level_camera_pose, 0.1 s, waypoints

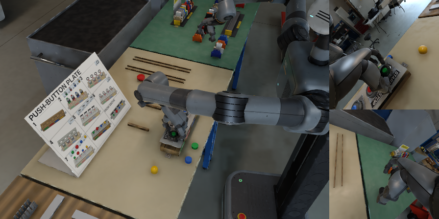R 214 838 1363, -1 100 1, -44 -1 90, 29, tips 17 15 108, 27 77 109, 6 44 75, -13 40 66. L 38 920 787, 1 100 -2, -74 2 67, 26, tips 17 -17 108, 27 -75 109, 6 -43 75, -13 -40 66. Base. Camera 991, 0 71 71, 100 0 0
R554709591499600501456499590029t500500500i500500500m500500500r500500500 L509730447501600498426502567026t500500500i500500500m500500500r500500500 B500500500

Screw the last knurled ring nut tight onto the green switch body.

R554710591499600501456499590029t499500501i499500500 L509730447501600499403501524026t499501500
